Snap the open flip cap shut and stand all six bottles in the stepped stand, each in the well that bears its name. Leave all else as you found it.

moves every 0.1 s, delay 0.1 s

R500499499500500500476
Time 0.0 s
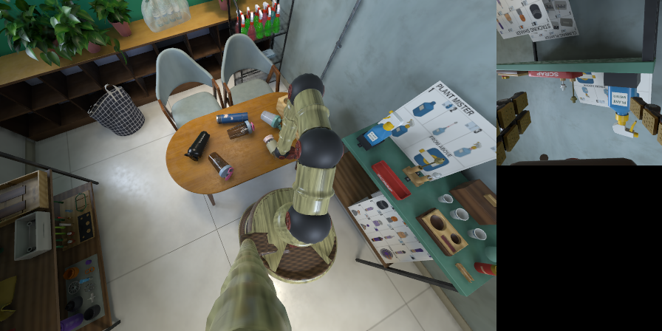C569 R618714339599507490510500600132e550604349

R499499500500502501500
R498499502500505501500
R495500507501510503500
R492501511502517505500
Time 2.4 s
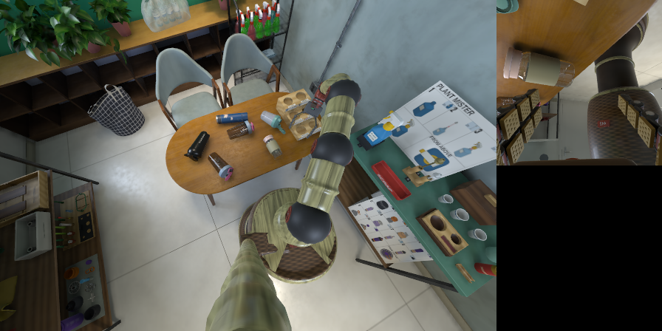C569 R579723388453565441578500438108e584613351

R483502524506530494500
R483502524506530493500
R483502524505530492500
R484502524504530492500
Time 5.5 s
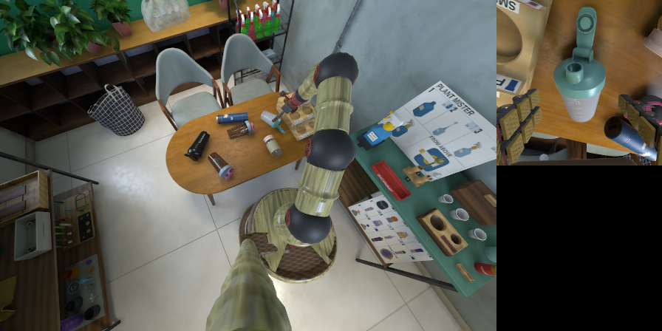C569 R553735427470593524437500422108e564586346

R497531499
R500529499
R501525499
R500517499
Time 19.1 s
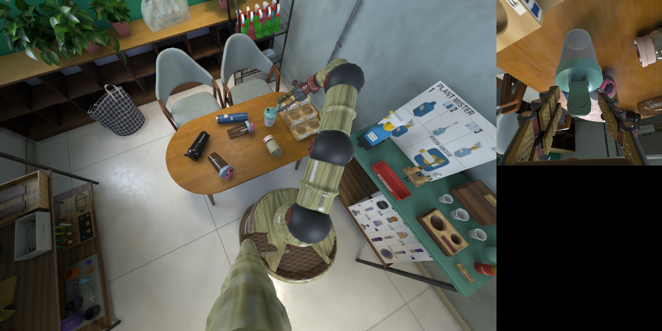C569 R553715431434575501499500400054e577597350

hold
hold
hold
hold
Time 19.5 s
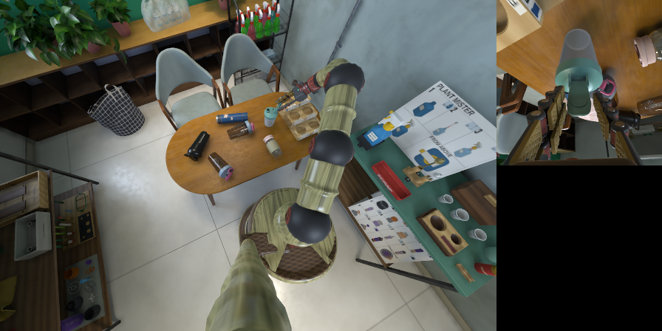C569 R553715431434575501499501400036e577597350

hold
hold
hold
hold
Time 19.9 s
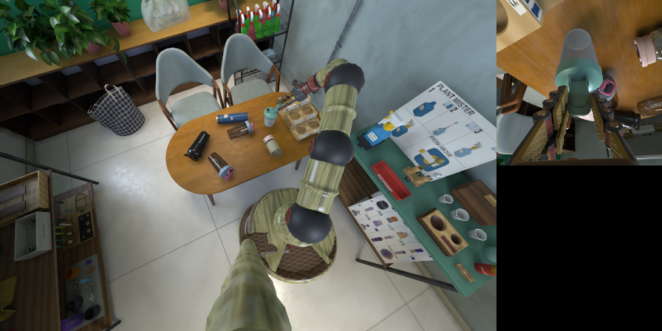C569 R553715431434575501499501400030e577597350

hold
hold
R498497499500500496500
R496496499500500492500
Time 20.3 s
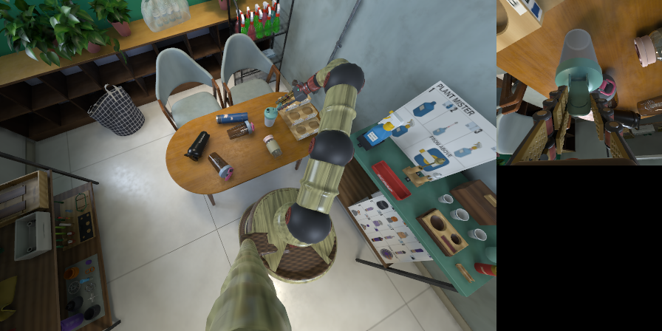C569 R553715431435576501499501400030e577597350

R492496499499500487500
R491496499499500483500
R490496499500500481500
R490497498500500481500
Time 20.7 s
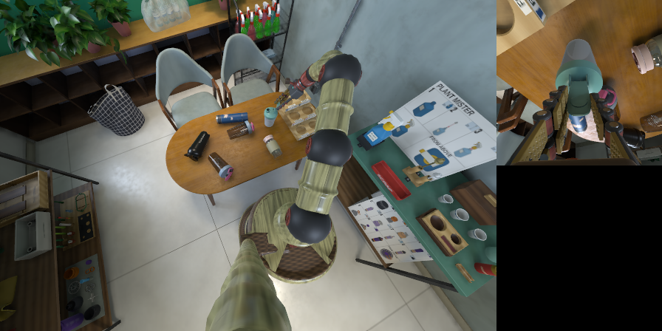C569 R550714431452588501499500400030e570589349

R491497499500500481500
R491498499499500481500
R490499499499500482500
R490499499500500482500
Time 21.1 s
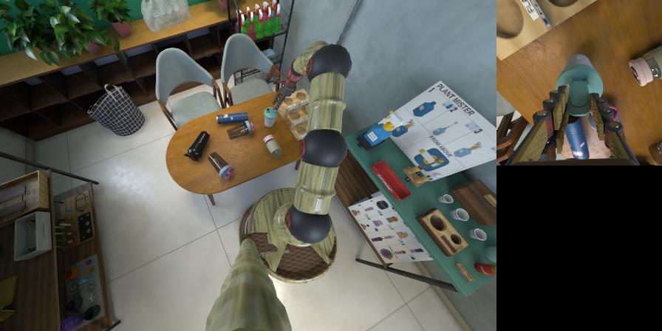C569 R547713431478598500499500400030e558582347

R491500499500500481500
R491500499500500481500
R491501499500500482500
R491501499500500482500
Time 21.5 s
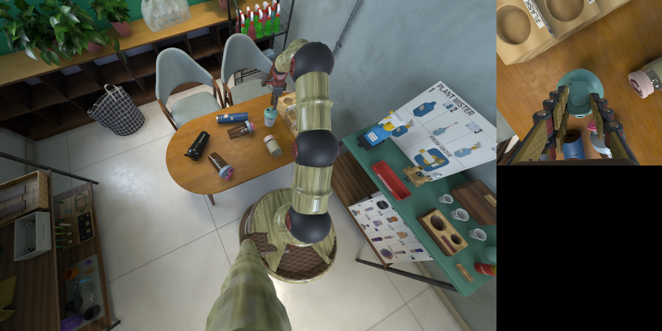C569 R543713431505600500499500400030e546580347

R491502499500500482500
R492503499499500481500
R493504499499500481500
R493504499500500482500
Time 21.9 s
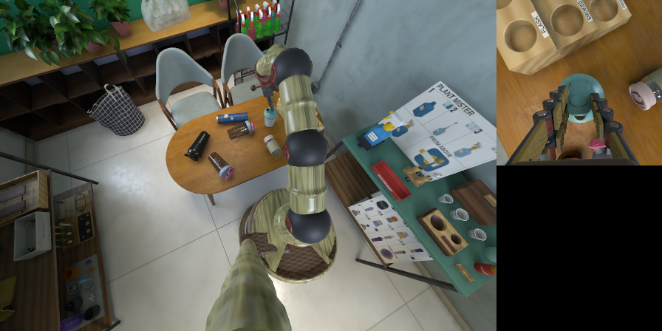C569 R539715431533594499499500400030e534584348

R494505499500500482500
R495505499500500482500
R495506499500500482500
R495506498500500483500
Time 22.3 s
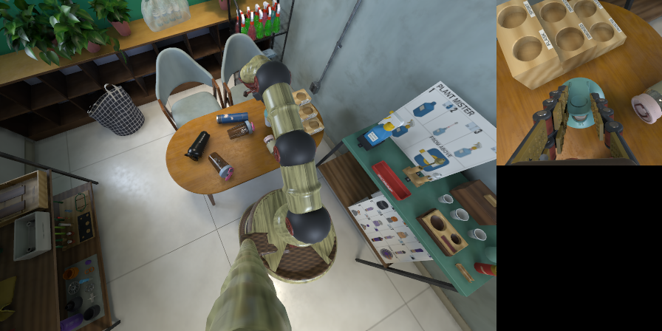C569 R537717431557582500499500400030e522595350

R497505498500500486500
R498504498500500490512
R500502498500500495500
hold
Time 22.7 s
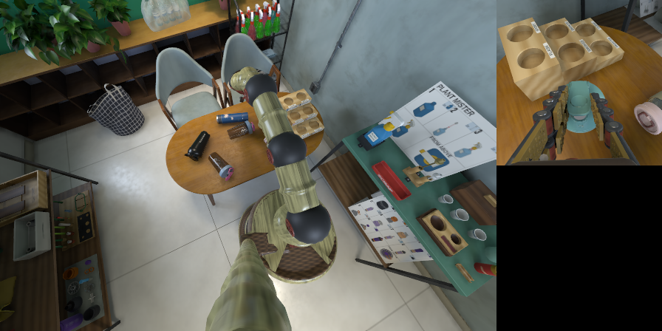C569 R535719431572569500499500400030e514607351

hold
R502498499
hold
R501497499
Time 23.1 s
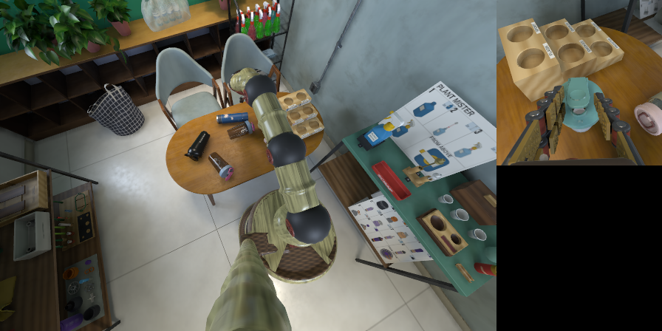C569 R535720431572569500499500400042e514608352

R502490499
R503482498500500500478
R504478496
R504480493
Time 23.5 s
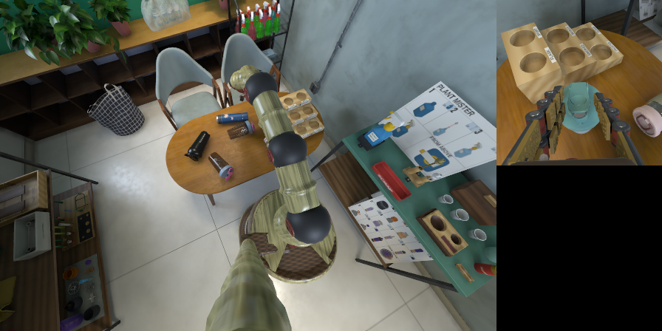C569 R536715431572569500499501400042e514605351

R503484491
R502489489
R501496492
R501503497
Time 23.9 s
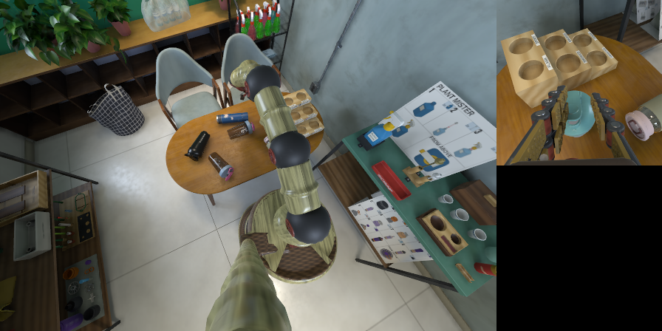C569 R536709427572569500499500400029e515597349

R501508500
R501510500
R501510499
R501507498
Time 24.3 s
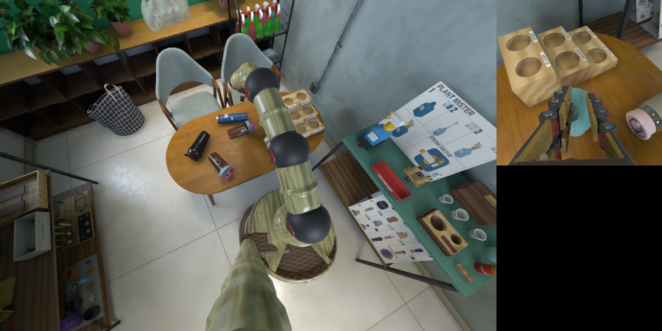C569 R536714427572569499499500400020e515600349

R501503499
hold
hold
hold
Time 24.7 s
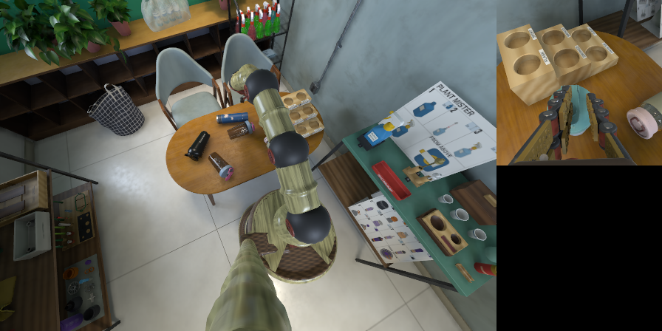C569 R536715428572569499499500400020e514602350

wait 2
R502498498
R503498498
R503498499
hold
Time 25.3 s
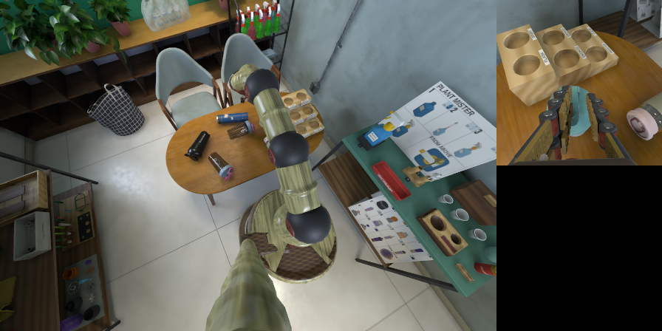C569 R537715427572569499499500400020e515601350

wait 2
R501499499
R501501499
R501503499
R501505498
